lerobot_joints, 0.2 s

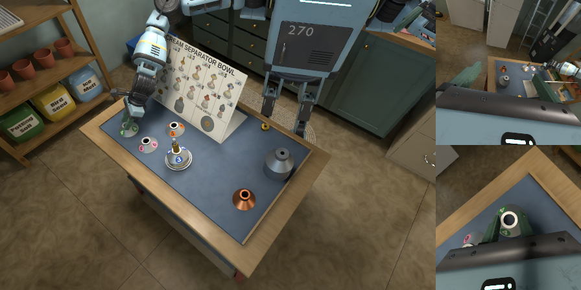R joints 92 71 -115 72 -122 46 78, 475 -692 61, 33 -47 -82, -82 -57 0, 36. L joints 82 54 -26 125 -93 74 30, 422 184 520, 64 -66 -39, -67 -73 13, 110. Torso joints 514. Base. Camera 1064 -186 903, -55 -11 -83, -19 98 0
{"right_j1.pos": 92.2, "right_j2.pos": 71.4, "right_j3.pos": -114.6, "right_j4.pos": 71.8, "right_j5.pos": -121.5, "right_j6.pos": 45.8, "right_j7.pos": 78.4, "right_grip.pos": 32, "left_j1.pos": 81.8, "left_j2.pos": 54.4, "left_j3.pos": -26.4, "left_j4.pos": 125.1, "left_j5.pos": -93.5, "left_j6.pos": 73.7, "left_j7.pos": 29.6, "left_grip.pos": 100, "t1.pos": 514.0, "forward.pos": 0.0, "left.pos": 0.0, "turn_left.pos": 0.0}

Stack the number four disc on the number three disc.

{"right_j1.pos": 95.5, "right_j2.pos": 73.6, "right_j3.pos": -112.9, "right_j4.pos": 76.1, "right_j5.pos": -121.6, "right_j6.pos": 49.3, "right_j7.pos": 74.8, "right_grip.pos": 23, "left_j1.pos": 81.7, "left_j2.pos": 54.4, "left_j3.pos": -26.4, "left_j4.pos": 125.1, "left_j5.pos": -93.5, "left_j6.pos": 73.6, "left_j7.pos": 29.5, "left_grip.pos": 100, "t1.pos": 514.2, "forward.pos": -0.2, "left.pos": -0.1, "turn_left.pos": 0.0}
